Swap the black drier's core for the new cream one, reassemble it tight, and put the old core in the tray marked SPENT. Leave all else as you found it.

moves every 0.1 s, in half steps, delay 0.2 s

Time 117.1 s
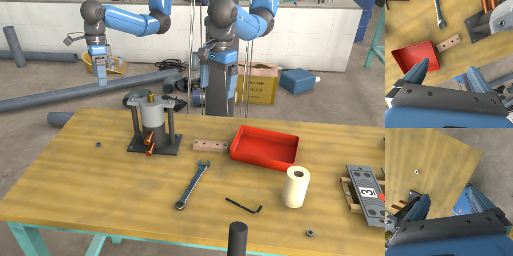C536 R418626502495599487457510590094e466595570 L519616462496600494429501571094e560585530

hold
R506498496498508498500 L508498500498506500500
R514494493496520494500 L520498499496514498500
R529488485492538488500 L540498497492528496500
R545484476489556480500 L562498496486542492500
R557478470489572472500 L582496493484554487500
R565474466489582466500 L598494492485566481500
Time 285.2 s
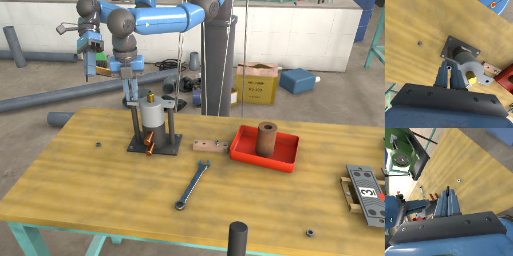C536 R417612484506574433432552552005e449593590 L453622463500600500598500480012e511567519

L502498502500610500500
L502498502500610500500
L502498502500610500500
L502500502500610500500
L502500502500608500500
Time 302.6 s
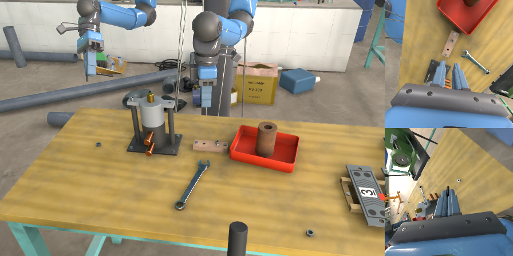C536 R417612484506574433432552552005e449593590 L515627455499600499527499404020e543586528

L518596501500420500500
L504586500498422500500
L500568500500426500500
L498546500500444500500
L500530500498464500500
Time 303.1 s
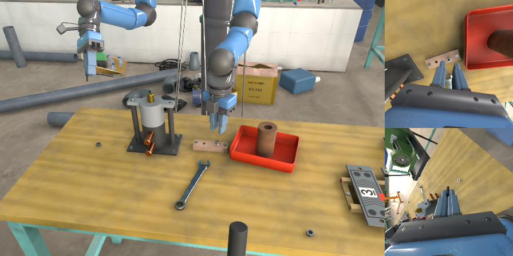C536 R417612484506574433432552552005e449593590 L521650454500600500586500450020e546588530

L500520500498478500500
L500512502500488500500
hold
hold
hold
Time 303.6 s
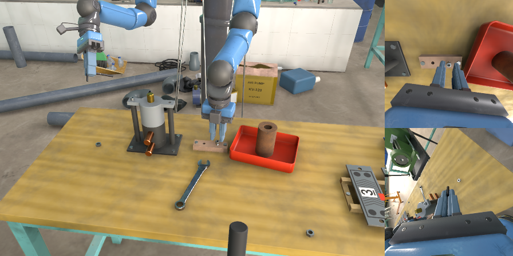C536 R417612484506574433432552552005e449593590 L521656454500600500595500468020e546588529

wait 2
L500508500
L500518498
L500520498500498500500
L500518500
hold
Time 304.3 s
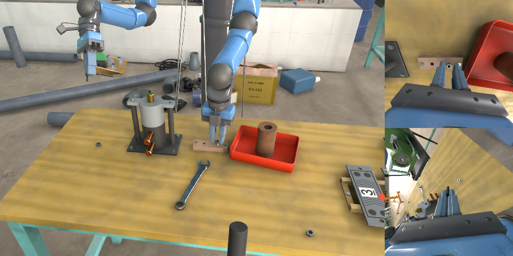C536 R417612484506574433432552552005e449593590 L521659454500600500595500468020e546587529

L500502500
L502500500500500500480
hold
hold
hold
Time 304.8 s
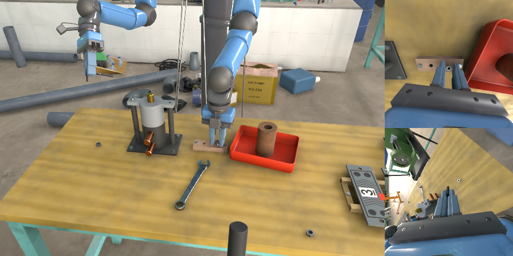C536 R417612484506574433432552552005e449593590 L521660454500600500595500469020e546587528

hold
hold
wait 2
L500488500500484500500
L500478500500464500500
L500468500500436500500
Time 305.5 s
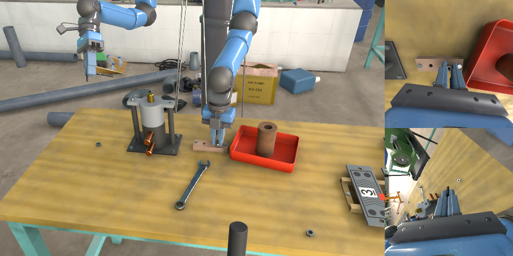C536 R417612484506574433432552552005e449593590 L521659454500600500596500473012e546587529

L500460502500414500500
L500440502500404500500
L498422500500402500500
L494408500500402500500
L486402503500404500500
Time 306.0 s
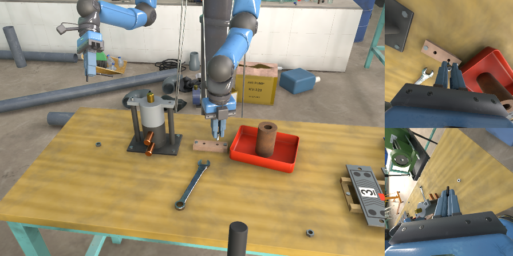C536 R417612484506574433432552552005e449593590 L521648454500600500592500540012e546588530

L468406505500410502500
L448414506498414504500
L430426507494418506500
L416438509492420510500
L408452511494422510500
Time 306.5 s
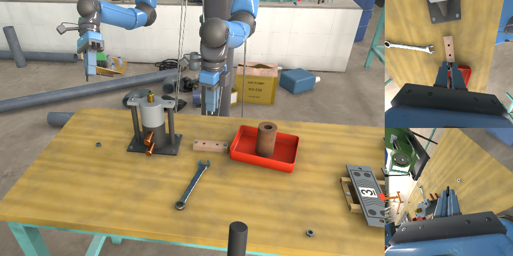C536 R417612484506574433432552552005e449593590 L512623455499600497529503596012e541586527

L407468513500422508500
L409484513506422506500
L421498513510424502500
L452510510510440498500
L484516505508462496500
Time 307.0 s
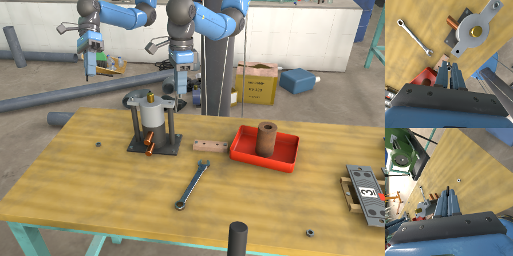C536 R417612484506574433432552552005e449593590 L485614458497600495450503587012e530581524

L500514502506478498500
L502508502504488498500
L500504500502494500500
L500502500500498500500
hold
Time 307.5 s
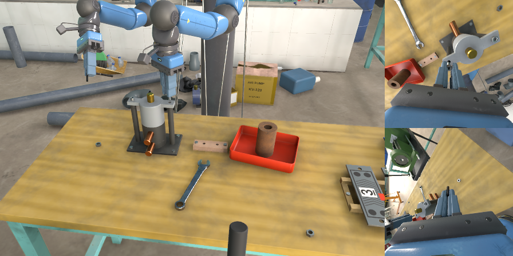C536 R417612484506574433432552552005e449593590 L483617459500600500433500574012e528579522

hold
hold
hold
L500504502
L500510502
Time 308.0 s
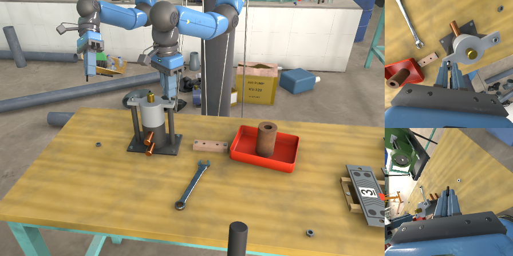C536 R417612484506574433432552552005e449593590 L483617459500600500433500574012e528579522

L500514502
L500514502
L500514502
L500512500
L502512500
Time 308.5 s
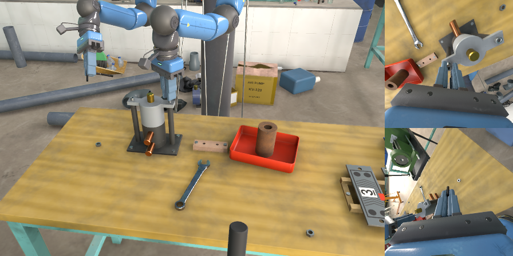C536 R417612484506574433432552552005e449593590 L483621459500600500433500574012e528580523

L502510500
hold
hold
L500500500500524500500
L498500500500550500500
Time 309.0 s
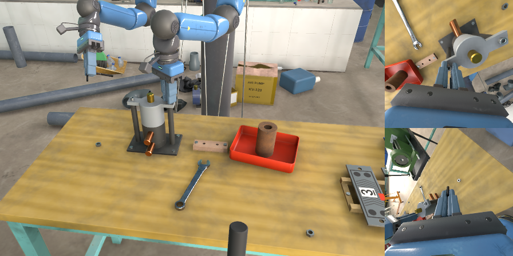C536 R417612484506574433432552552005e449593590 L483623459500600500433500574012e528580523

L498498500500578500500
L498500500500598500500
L498500500500608500500
L498500500500610500500
L498500500500610500500
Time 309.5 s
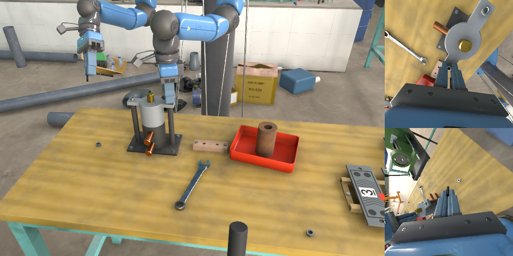C536 R417612484506574433432552552005e449593590 L483623459500600500502500600012e528580523

L498500500500610502500
L500500500500610502500
L500500500500610500500
L500500502500610500500
L498500502500610500500
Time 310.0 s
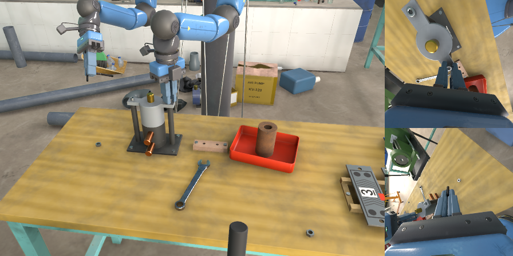C536 R417612484506574433432552552005e449593590 L483623459500600500592500539012e528580523

L500500502500610500500
L500500502500610500500
L500500502500610500500
L500500502500610500500
L500500502500610500500
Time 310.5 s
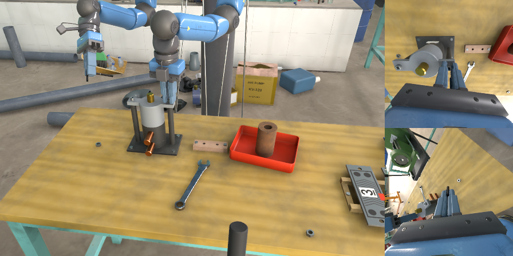C536 R417612484506574433432552552005e449593590 L483623459500600500586500449012e528580523

L500500502500610500500
L500500500500610500500
L500500500500610500500
L502500500500610500500
L502500500500608500500
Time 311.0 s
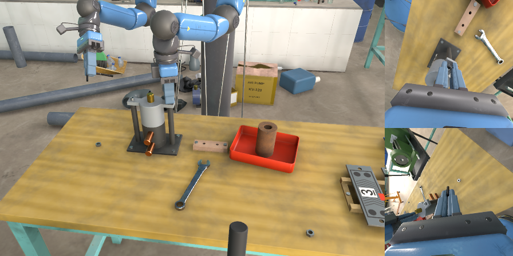C536 R417612484506574433432552552005e449593590 L483623459500600500499500400012e528580523

L500500500498608500500
L500500500498610500500
L500500500500610500500
L500500500500610500500
L500500500500610500500
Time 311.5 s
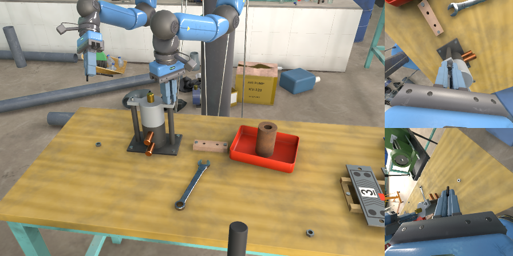C536 R417612484506574433432552552005e449593590 L483623459500600500409500459012e528580523

L500500500500606500510
L500500498500588500508
L500500498500562500500
L500500498500534500500
L500500500
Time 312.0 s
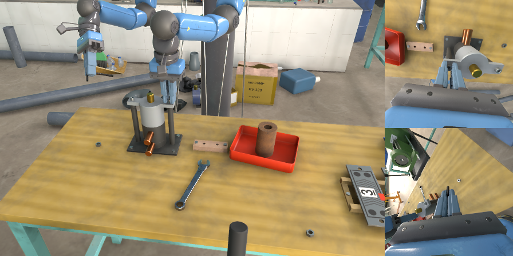C536 R417612484506574433432552552005e449593590 L483623459500600500407500536020e528580523

hold
hold
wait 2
L500500502500476500500
L500500502500450500500
L500498500500422500500
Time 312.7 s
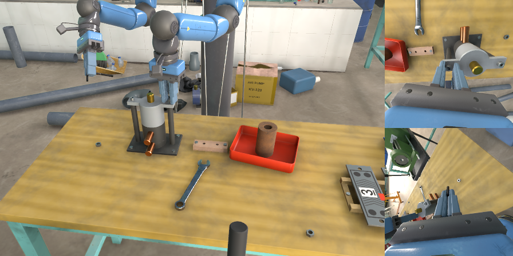C536 R417612484506574433432552552005e449593590 L483623459500600500405500532020e528580523

L500498500500402500500
L500498500500392500500
L502498500500390500500
L502498500500390500500
L500500502500390500500
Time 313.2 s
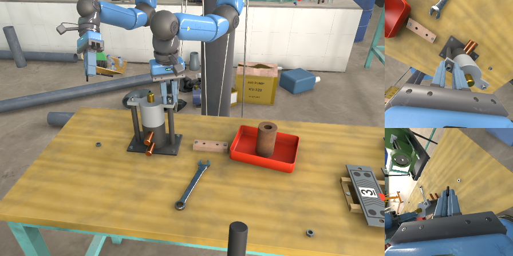C536 R417612484506574433432552552005e449593590 L483623459500600500411500454020e528580523

L500500500500390500500
L500498500500392500500
L500498500500392500500
L500500502500390500500
L500500500500390500500
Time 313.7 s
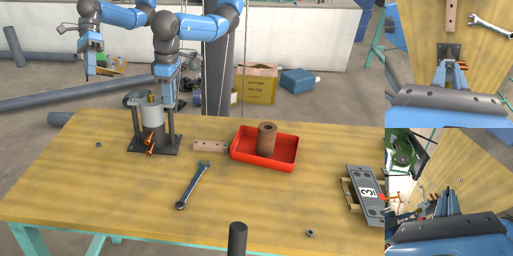C536 R417612484506574433432552552005e449593590 L483623459500600500494500400020e528580523

L500498500500390500500
L500498500500390500500
L500498500500390500500
L500498500500390500500
L500498502500390500500
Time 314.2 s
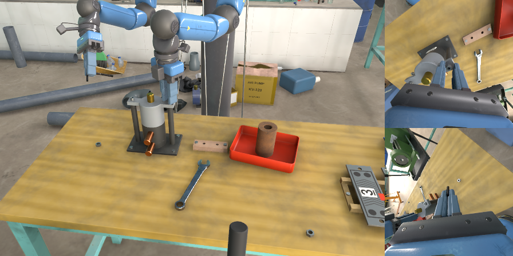C536 R417612484506574433432552552005e449593590 L483622459500600500589500454020e528580523

L500500502500390500500
L500500500500390500500
L500498500500390502500
L502498500500390502500
L502500500500390500500
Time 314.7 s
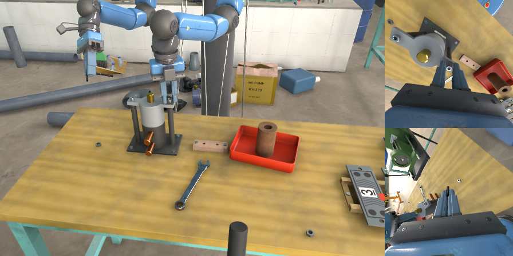C536 R417612484506574433432552552005e449593590 L483622459500600500585500553020e528580523

L500500500500390500500
L500498502500390500500
L500498502500390500500
L500500500500390500500
L500500500500394500480
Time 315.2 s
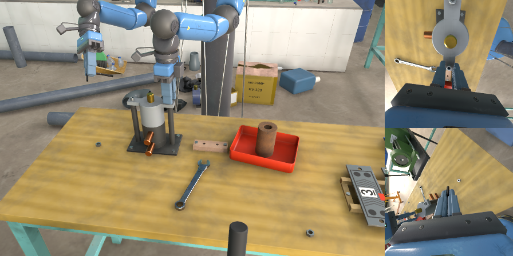C536 R417612484506574433432552552005e449593590 L483622459500600500507500600020e528580523

L500498500500414500500
L500498500500442500500
L500498500500490500500
L500500502500536500500
L500500502500574500500
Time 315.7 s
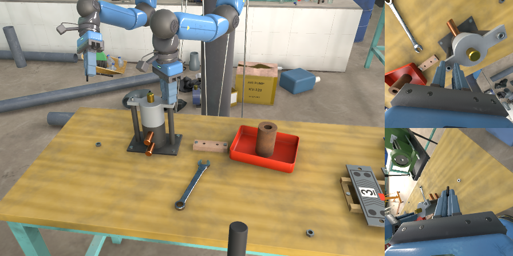C536 R417612484506574433432552552005e449593590 L483622459500600500437500578017e528580523

L500500502500600500500
L500500500500608500500
L500500500500610500500
L500500500500610500500
L500500500500610500500
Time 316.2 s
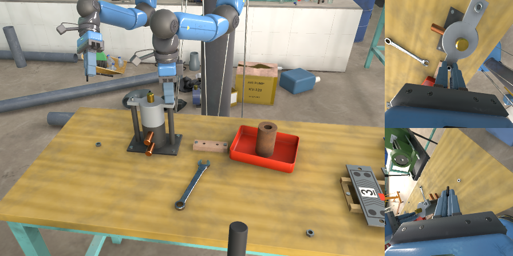C536 R417612484506574433432552552005e449593590 L483622459500600500513500599012e528580523

L500500500500610500500
L500500500500610500500
L500500500500610500500
L500500500500610500500
L500500500500610500500
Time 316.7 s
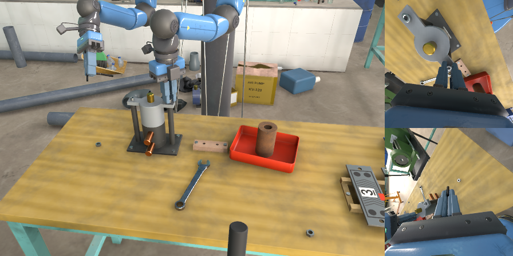C536 R417612484506574433432552552005e449593590 L483622459500600500592500539012e528580523

L500500500500610500500
L500500500500610500500
L500500500500610500500
L500500500500610500500
L500500500500608500500
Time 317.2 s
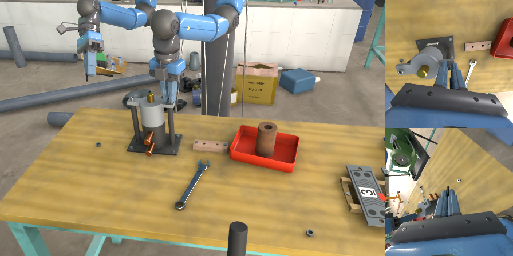C536 R417612484506574433432552552005e449593590 L483622459500600500573500432012e528580523

L500500500500610500500
L500500500500610500500
L500500500500610500500
L500500500500610500500
L500500500500610500500
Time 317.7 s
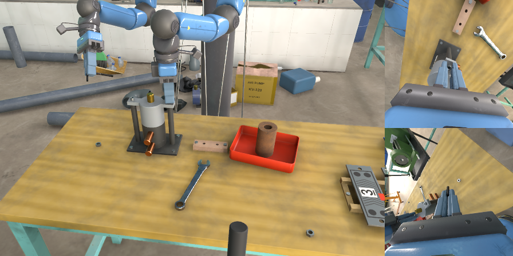C536 R417612484506574433432552552005e449593590 L483622459500600500489500401012e528580523

L500500502500610500500
L500500502500610500500
L500500502500610500500
L500500502500610500500
L500500502500606500510
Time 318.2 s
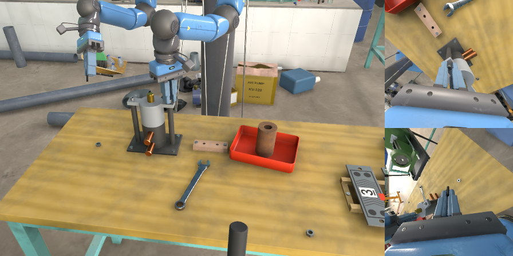C536 R417612484506574433432552552005e449593590 L483622459500600500408500460012e528580523

L500500502500586500508
L500500502500562500500
L500500500500534500500
hold
hold
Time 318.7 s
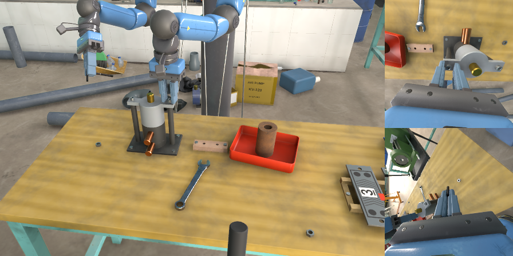C536 R417612484506574433432552552005e449593590 L483623459500600500407500538020e528580523

hold
hold
hold
L500498502500478500500
L500498502500450500500
L500500500500422500500
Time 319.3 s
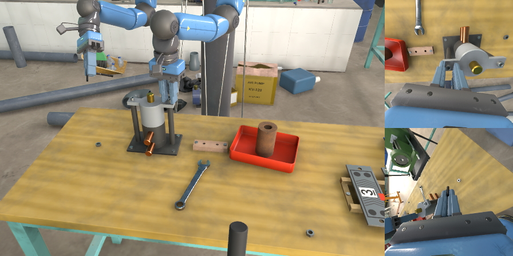C536 R417612484506574433432552552005e449593590 L483622459500600500405500532020e528580523

L500500500500402500500
L500500500500392500500
L502500500500390500500
L502500500500390500500
L500498500500390500500
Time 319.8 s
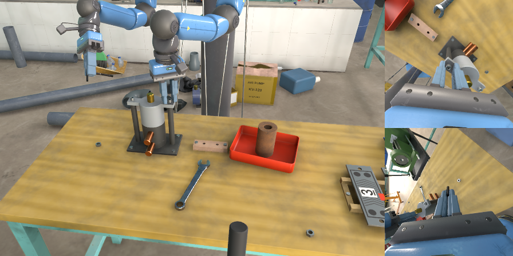C536 R417612484506574433432552552005e449593590 L483623459500600500416500445020e528580523

L500498502500390500500
L500498502500390500500
L500500500500390500500
L500500500500390500500
L500500500500390500500
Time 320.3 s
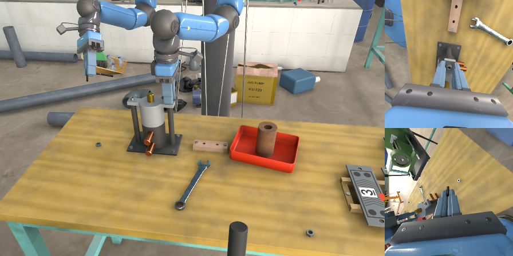C536 R417612484506574433432552552005e449593590 L483622459500600500515500401020e528580523

L500500500500390500500
L500498500500392500500
L500498500500392500500
L500500500500390500500
L500500502500390500500
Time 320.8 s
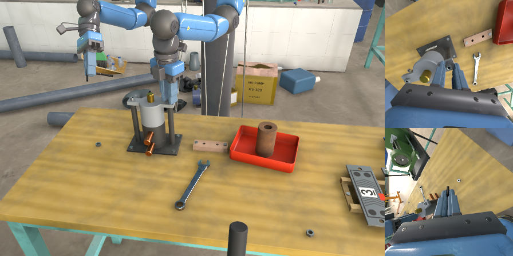C536 R417612484506574433432552552005e449593590 L483622459500600500593500463020e528580523

L500498502500390500500
L502500500500390500500
L500500500500390502500
L500500500500390502500
L500498500500390500500
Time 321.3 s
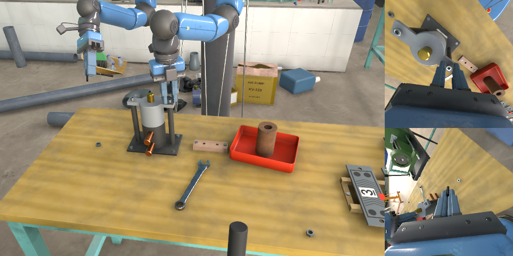C536 R417612484506574433432552552005e449593590 L483623459500600500585500553020e528580523

L500498500500390500500
L500500502500390500500
L502500502500390500500
L500500500500390500500
L500500500500394500480
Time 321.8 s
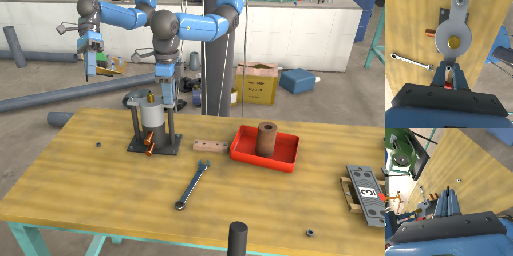C536 R417612484506574433432552552005e449593590 L483622459500600500486500599020e528580523

L500498500500414500500
L500498500500442500500
L500498500500490500500
L500498500500536500500
L500498500500576500500
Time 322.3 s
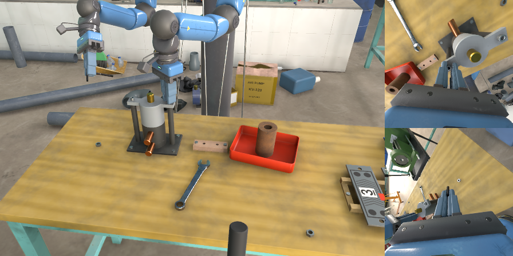C536 R417612484506574433432552552005e449593590 L483623459500600500443500582012e528580523

L500500500500600500500
L500500500500608500500
L500500500500610500500
L500500500500610500500
L500500500500610500500
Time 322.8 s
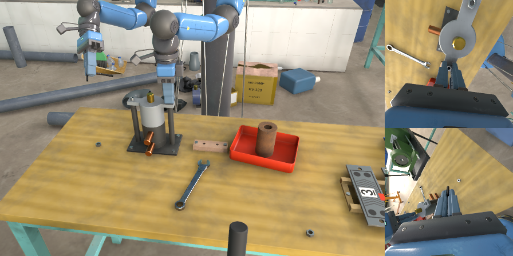C536 R417612484506574433432552552005e449593590 L483623459500600500523500597012e528580523

L500500500500610500500
L500500500500610500500
L500500500500610500500
L500500500500608500500
L500500500500610500500
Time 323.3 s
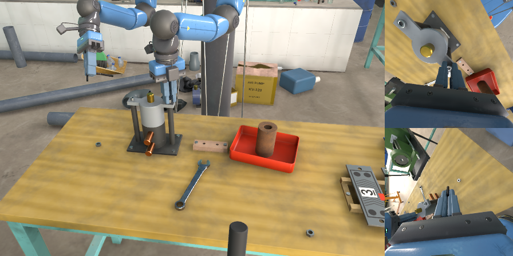C536 R417612484506574433432552552005e449593590 L483623459500600500596500529012e528580523

L500500500500610500500
L500500500500610500500
L500500500500610500500
L500500500500610500500
L500500500500610500500
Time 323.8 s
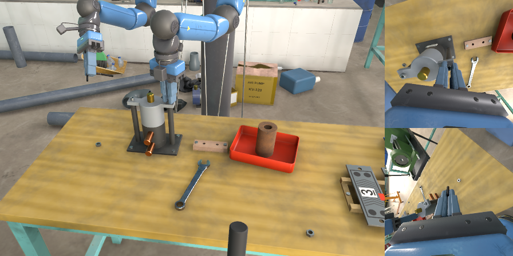C536 R417612484506574433432552552005e449593590 L483623459500600500573500432012e528580523

L500500500500610500500
L500500500500610500500
L500500500500610500500
L500500500500610500500
L500500500500610500500
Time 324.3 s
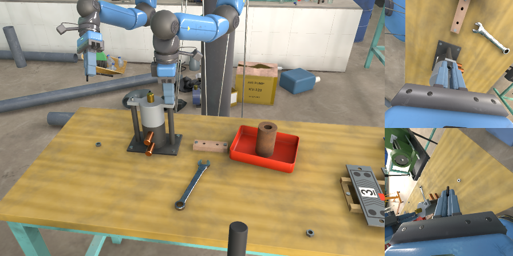C536 R417612484506574433432552552005e449593590 L483623459500600500478500402012e528580523

L500500500500610500500
L500500500500610500500
L500500500500610500500
L500500500500610500500
L500500500500606500510
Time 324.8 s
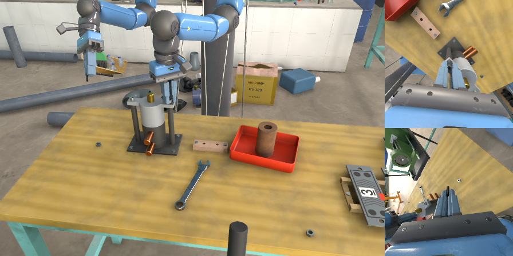C536 R417612484506574433432552552005e449593590 L483623459500600500405500470012e528580523

L500500500500586500508
L500500500500562500500
L500500500500534500500
hold
hold
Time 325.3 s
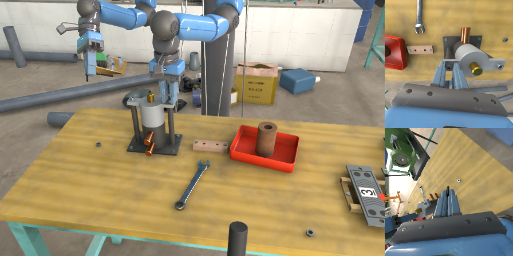C536 R417612484506574433432552552005e449593590 L483623459500600500407500538020e528580523

L500498502
hold
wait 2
L500500500500476500500
L502500500500450500500
L502500500500422500500
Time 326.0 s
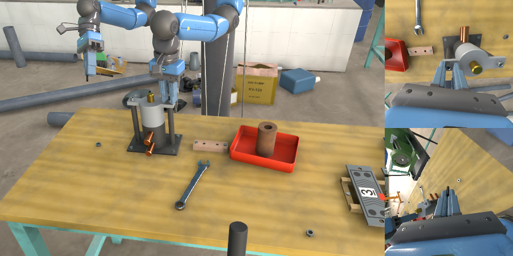C536 R417612484506574433432552552005e449593590 L483623459500600500407500536020e528580523

L500500500500402500500
L500498500500394500500
L500498500500390500500
L500500500500390500500
L500500502500390500500
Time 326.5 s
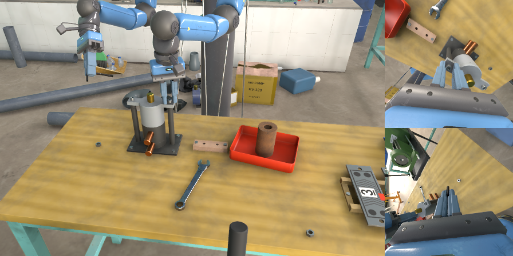C536 R417612484506574433432552552005e449593590 L483623459500600500411500455020e528580523

L500500502500390500500
L500498500500390500500
L500498500500390500500
L500500500500390500500
L500500500500390500500
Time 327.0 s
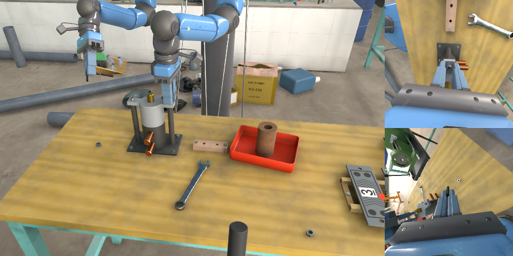C536 R417612484506574433432552552005e449593590 L483623459500600500505500400020e528580523

L500500500500390500500
L500498500500390500500
L500498502500390500500
L502500502500390500500
L502500500500390500500
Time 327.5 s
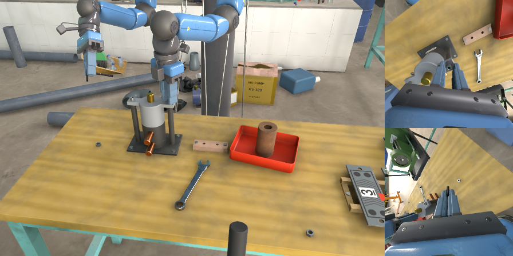C536 R417612484506574433432552552005e449593590 L483623459500600500589500454020e528580523

L500500500500390502500
L500498500500390502500
L500500500500390500500
L500498500500390500500
L500498502500392500500
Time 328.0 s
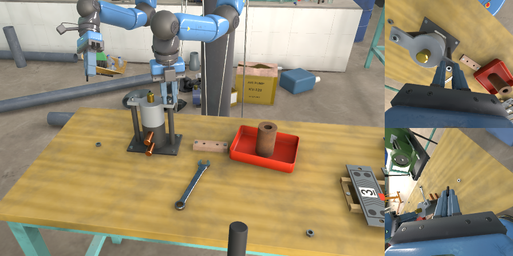C536 R417612484506574433432552552005e449593590 L483623459500600500590500544020e528580523

L500500500500390500500
L500500500500390500500
L500500500500390500500
L500500500500390500500
L500500500500394500480
